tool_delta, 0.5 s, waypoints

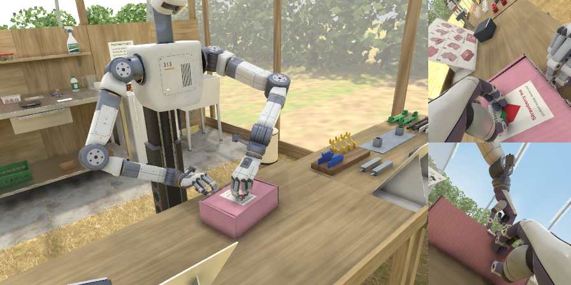R -41 614 1017, 64 57 -51, 45 -82 -36, 14, tips 15 32 124, 23 62 126, 6 61 125, -10 40 66, -22 39 60. L 62 570 938, 0 100 -1, 66 0 75, 21, tips 11 -29 124, 24 -66 125, 6 -64 125, -10 -40 66, -21 -39 59. Base. Camera 669, -2 36 93, 100 7 0

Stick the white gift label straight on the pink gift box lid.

R499501503501500500501t500500500i500499500m500502500r500500500l500500500 L541502506500501500502t506502501i499501500m500498500r500500500l500500500 B500500500
